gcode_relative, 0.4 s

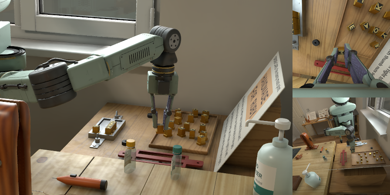R 696 -58 77, 0 0 -100, 100 6 0, 18. Base. Camera 635 -1395 585, 1 95 -31, 100 0 4

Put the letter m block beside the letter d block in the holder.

G91 G1 X-55.2 Y43.4 Z11.7 A0.2 B0.1 C-6.6 S13.8
